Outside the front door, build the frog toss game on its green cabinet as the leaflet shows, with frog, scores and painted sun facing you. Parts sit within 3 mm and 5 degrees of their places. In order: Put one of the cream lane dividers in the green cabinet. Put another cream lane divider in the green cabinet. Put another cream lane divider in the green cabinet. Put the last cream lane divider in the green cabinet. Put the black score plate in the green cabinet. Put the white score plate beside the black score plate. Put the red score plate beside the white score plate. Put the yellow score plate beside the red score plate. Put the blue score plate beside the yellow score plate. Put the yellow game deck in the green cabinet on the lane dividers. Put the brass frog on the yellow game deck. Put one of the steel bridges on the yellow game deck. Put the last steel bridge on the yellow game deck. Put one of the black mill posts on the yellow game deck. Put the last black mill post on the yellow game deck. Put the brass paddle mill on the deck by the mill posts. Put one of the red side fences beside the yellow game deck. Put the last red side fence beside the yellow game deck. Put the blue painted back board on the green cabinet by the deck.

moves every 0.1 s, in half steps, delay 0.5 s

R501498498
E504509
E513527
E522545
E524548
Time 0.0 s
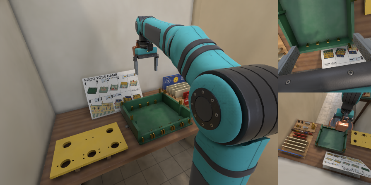C526 R508557426500600500410500457110

E517534
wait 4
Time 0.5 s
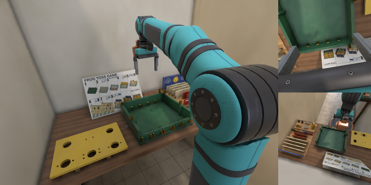C526 R508557426500600500410500457110

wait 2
B501498500
B503489500
R501498498 B507473500
B510459500
B512451500
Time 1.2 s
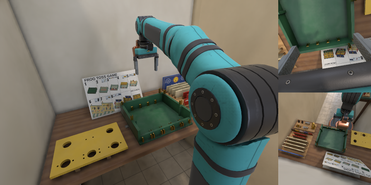C526 R508557426500600500410500457110

B512451500
B511458500
B508471500
B503486500
hold
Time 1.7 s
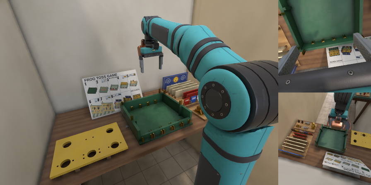C526 R518557434500600500410500457110

hold
hold
hold
hold
hold
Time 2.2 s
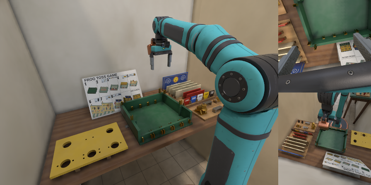C526 R530557444500600500410500457110

R508506506500494500460
R521516517500488500460
R538530532500478500460
R551540544500468500460
R564550554500462500463
R570556561500458500500
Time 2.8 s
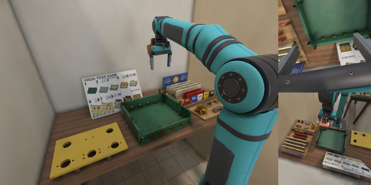C526 R530557444500600500410500457110

R573558563500456500500
R572558563501456498500
R571558562501456499500
R570560563501456499500
R572560563502456499500
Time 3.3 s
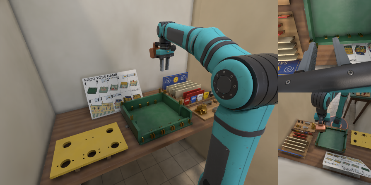C526 R538564452500600499419500441027

R573558564502456499500
R571556563502456499500
R571558563500456500500
R572560561500456500500
R571560563500456500500
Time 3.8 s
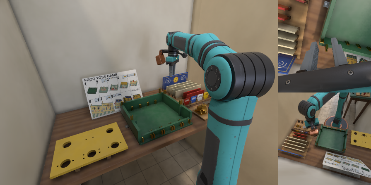C526 R555578467500600499444500417027

R571558563502456500500
R570556563502456500500
R571556563502456500500
R572558564500456498500
R572560563500456498500
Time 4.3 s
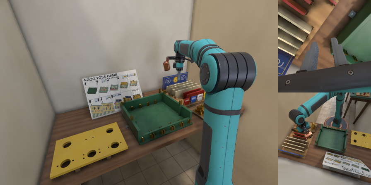C526 R571592482500600499476499403027

R570556562502456498500
R561550556502460500500
R552542546502468500500
R538530533500478500500
R523518519501486498500
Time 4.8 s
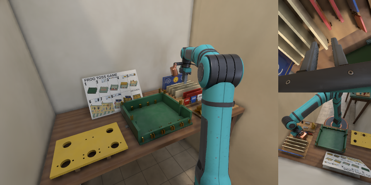C526 R587606497499600500511500401027

R511506509501492498500
hold
hold
hold
hold
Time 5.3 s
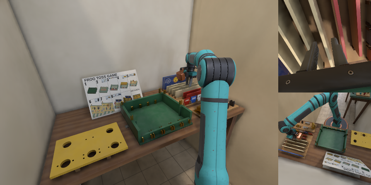C526 R601617509499600500538500408027

hold
R500496496
R498494495
hold
hold
R499496497
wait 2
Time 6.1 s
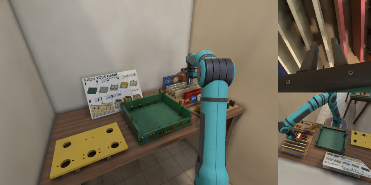C526 R602618510500600500541500409027

R499510497
R501524498
R501536498
R501538498
R499536497
R499530497
R499516497
R499506497
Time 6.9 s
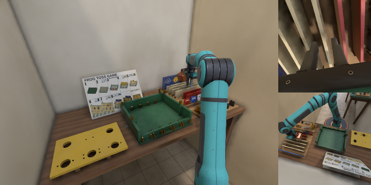C526 R602620510500600500541500409027

hold
R499498497500500500473
hold
hold
R499496497
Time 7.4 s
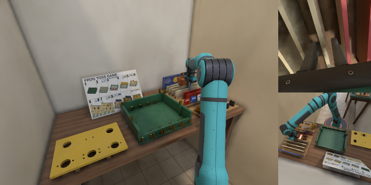C526 R602628510500600500541500409027

hold
hold
R499474497
R499450497
R497424497
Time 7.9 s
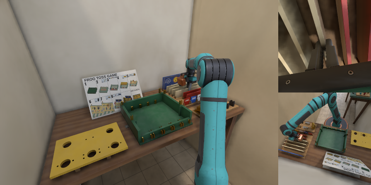C526 R602628510500600500541500409007

R494412493
R490408489
R483408484
R473414477500502500500
R464420468500506500500
R451430458500518500500
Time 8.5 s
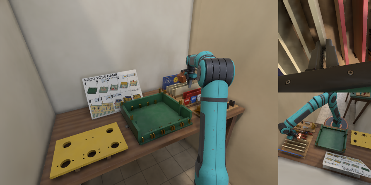C526 R602620510500600500541500409007

R439440449500530500500
R426456438500540500500
R416470431500544500500
R405482423500544500500
R402492418500542500500
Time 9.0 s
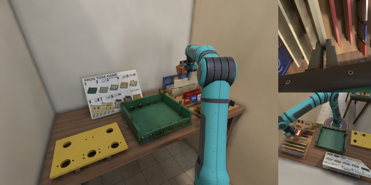C526 R597601505500600500539500408007

R399496415500542502500
R400500415500542502500
R399498415500542502500
R399500416500540500500
R399500416500540500500
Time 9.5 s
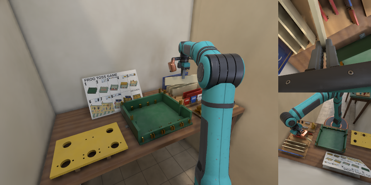C526 R579593491501600500509500400007

R400500415500540502500
R399500414501542502500
R400498414501542502500
R398500415501542502500
R398500415501542502500
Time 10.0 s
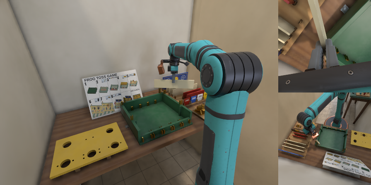C526 R556594473501600500476500403007

R398500416500542500500
R400500416498540501500
R400498416498540501500
R399500416500542503500
R403506420501542501500
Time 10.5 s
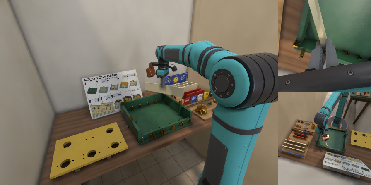C526 R534595454500600501446501416007

R408516423500542503500
R420530434499538502500
R435546446499530502500
R452566462499518502500
R469578473
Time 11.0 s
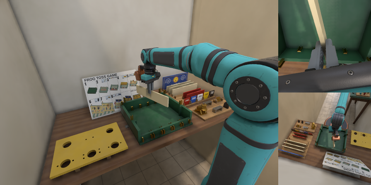C526 R511595435501600500421501438007

R483574483
R493558490500500500500
R500534496
R501514498
hold
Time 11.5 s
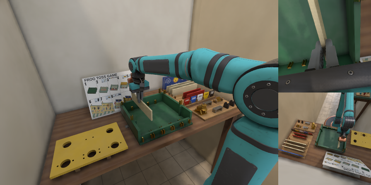C526 R495606423500600500409500458007

hold
hold
hold
hold
R503498499
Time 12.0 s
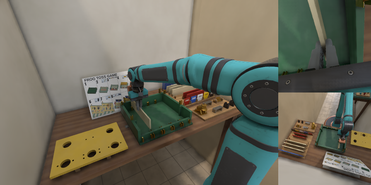C526 R494616421500600500409500459007

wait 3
R502506501
R502514501
R502520501
R500520500
R501524498
R501528498
R501532498
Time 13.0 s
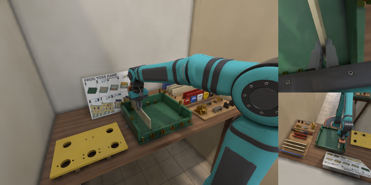C526 R494617422500600500409500459007

R501530498
R501524498
R501516498501500503520
hold
hold
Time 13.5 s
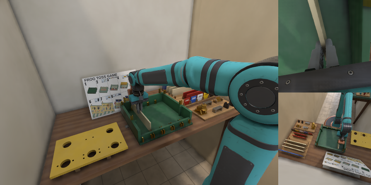C526 R494623422500600500409500459007

R503498499500500500500
hold
hold
R501498498
hold
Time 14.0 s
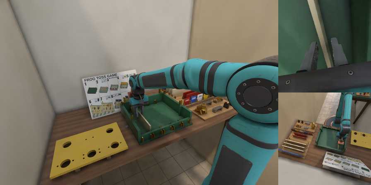C526 R494627422499600500409499459027

hold
R501476498
R503450499
R506422505
R516412514500498500500
R534420531500488500500
R554436549500476500500
R573460566500466500500
R585480578501462498500
R592492584501460498500
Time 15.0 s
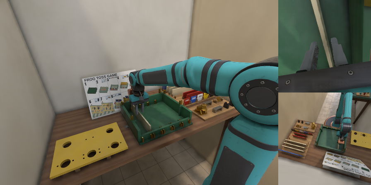C526 R494620422499600500409500459027

R594496585501460498500
R595498586501460498500
R595498586501460499500
R594498585501460499500
R594498585502460499500
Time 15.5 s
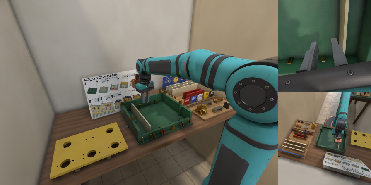C526 R506608434499600500418499443027

R594498585500460497500
R595498586501458497500
R593498585501458497500
R593498586502460499500
R593498585502460499500
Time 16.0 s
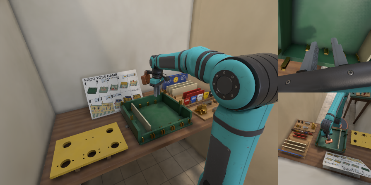C526 R527607453499600500440499420027

R592498585500460500500
R591498585499460498500
R592498584502460498500
R592498585502460498500
R592496584502462498500
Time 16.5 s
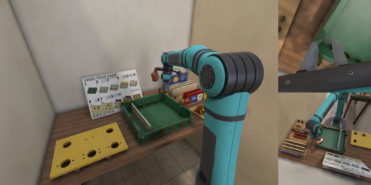C526 R549607473499600500468500405027

R590496586500462498500
R591498585500460498500
R591500583500460500500
R587506579502460500500
R574522568502466499500
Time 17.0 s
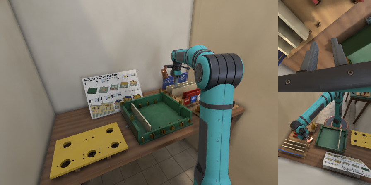C526 R570607493499600500500500400027

R557540552501474498500
R534550530501486498500
R516548513
R505530502
R501512498
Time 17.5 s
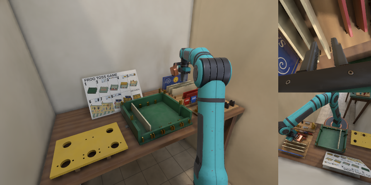C526 R590608512499600500530500405027

hold
hold
hold
hold
hold
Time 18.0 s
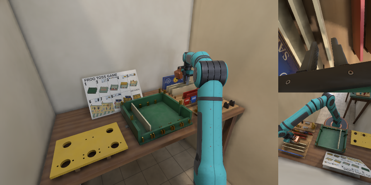C526 R598618520500600500541500409027

R497496497
hold
R497496497
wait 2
R499510497
R499524497
R499536497
R499538497
R499536497
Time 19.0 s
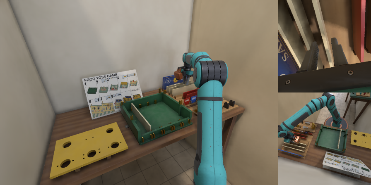C526 R598618520500600500541500409027

R499530497
R499518497
hold
hold
R499496497500500500473
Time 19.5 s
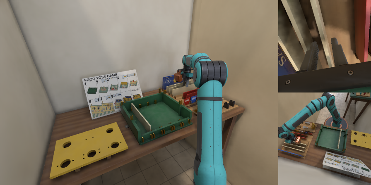C526 R598624520500600500541500409027

hold
hold
hold
hold
hold
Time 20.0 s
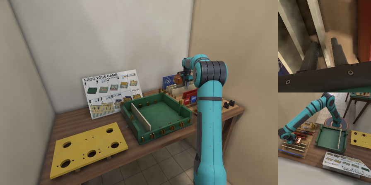C526 R598628520500600500541500409027

R499474497
R499452497
R497426497
R496414494
R492408490
R486408483
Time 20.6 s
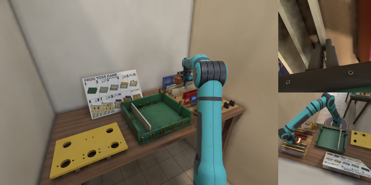C526 R598628520500600500541500409007

R477414474
R469420466500502500500
R462432459500514500500
R454440451500528500500
R442454441500540500500
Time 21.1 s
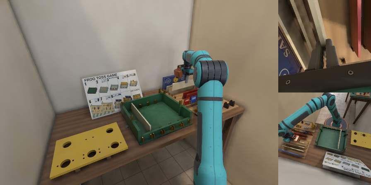C526 R597612519500600500541500409007

R435464432500544500500
R426476423500544500500
R420484416500544500500
R415492412500544502500
R412496408500544502500
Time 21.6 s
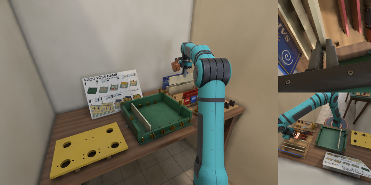C526 R589596510500600500531500405007

R412496408500544502500
R411496408500544500500
R412496408500544500500
R412498407500544500500
R412496407501544502500
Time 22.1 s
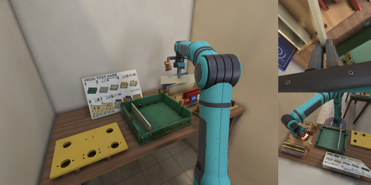C526 R572593493500600500496500400007

R410496407501544502500
R412496408501544502500
R412496409498544501500
R413496408498544501500
R412498408498544501500
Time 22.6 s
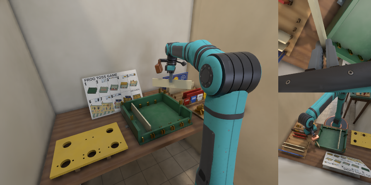C526 R552593473501600500462501408007

R415500410501544502500
R417504413501544501500
R424514422500544503500
R434526432499542502500
R447542443499532502500
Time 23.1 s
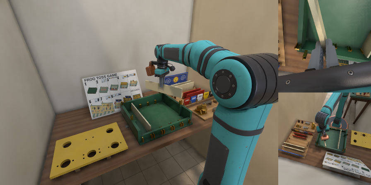C526 R532593452501600500432500426007

R455556454500520500500
R468572466
R478580476
R490572484
R497558492
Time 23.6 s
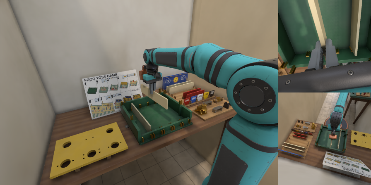C526 R515596435500600500412500453007

R500532496
hold
hold
hold
hold
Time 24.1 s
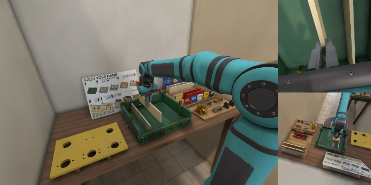C526 R509613429500600500409501458007

hold
R503498499
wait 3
R502506501499502502500
R502514501
R502520501
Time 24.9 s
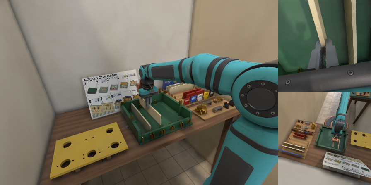C526 R509616428500600500409500458007

R501522498
R501526498
R501530498
R501532498
R501532498
R501524498
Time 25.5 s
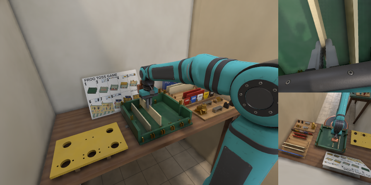C526 R509618429500600500409499459007

R500514500502500501520
R500506500
hold
hold
hold
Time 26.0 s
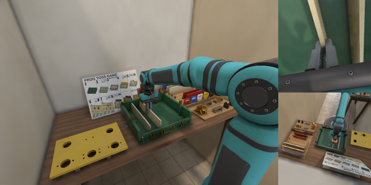C526 R509625429500600500409499459007

hold
R501474498
R501450498
R505420502
R509404509
R521402522500496500500
R532412536500492500500
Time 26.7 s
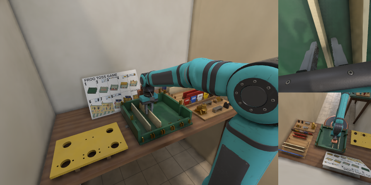C526 R509628429499600500409499459027

R545434551498478499500
R554456563498466499500
R565480574501458498500
R575496585501456498500
R581508593501454498500
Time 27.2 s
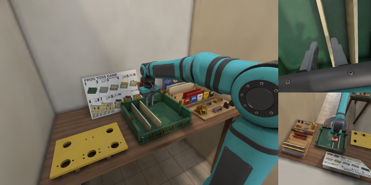C526 R511611431499600501409499459027

R583516598500454500500
R584518597500456500500
R584518597501456499500
R583516597502456499500
R583516598502454499500
